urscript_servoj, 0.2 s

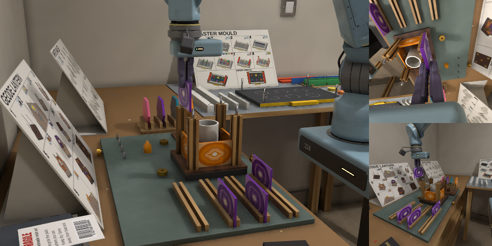R joints -36 34 -41 90 3 76 58, 584 88 242, 1 0 -100, 100 0 1, 4. Torso joints 530. Base. Camera 805 905 406, -25 -92 -29, -97 26 0
servoj([-0.6340, 0.5946, -0.7180, 1.5791, 0.0513, 1.3227, 1.0123])
rq_move(242)
set_torso([0.530])
set_base([0.000, 0.000, 0.0000])

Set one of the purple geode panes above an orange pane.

servoj([-0.5832, 0.5379, -0.7314, 1.6456, 0.0249, 1.3060, 0.9469])
rq_move(255)
set_base([0.000, 0.000, 0.0001])
